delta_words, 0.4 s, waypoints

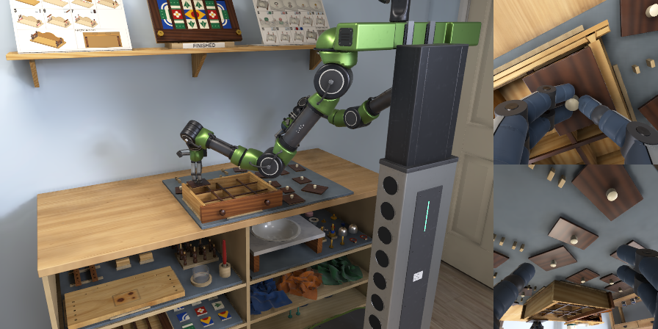R 202 585 2015, -19 87 -46, 92 -1 -39, 83, tips 0 -51 146, 12 49 147, -12 50 146. L -214 612 1607, 0 100 0, 6 0 100, 3, tips 0 11 145, 12 -10 147, -12 -10 147. Base. Camera 723, 0 32 95, 100 1 0

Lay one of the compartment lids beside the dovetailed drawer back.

R right 0 open 1t500500500i500500500m500501501 L left 2 down 1 near 2 tipaway 0 close 3t500495498i500505498m500505498 B500500500
